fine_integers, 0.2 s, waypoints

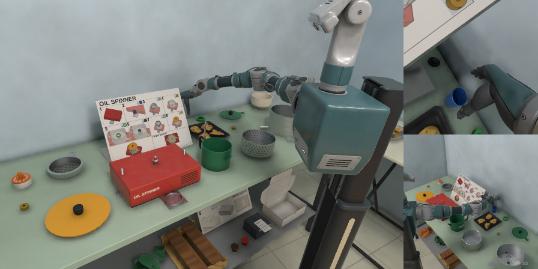R 531 -715 886, 16 -14 -98, 91 -37 20, 96, tips 15 -12 123, 21 106 124, 4 106 125, -13 107 122, -28 104 102. Base. Camera 412 727 1488, -1 -89 -46, -100 -2 6
53123,-71481,88571,24428,16294,839,9600,1496,-1205,12306,2110,10566,12423,396,10634,12532,-1253,10670,12162,-2797,10433,10223,0,0,0

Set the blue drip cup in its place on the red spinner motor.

53092,-71524,88242,24397,16259,819,9600,1492,-1200,12307,2112,10562,12425,393,10631,12533,-1256,10666,12164,-2814,10434,10224,-6,-3,0
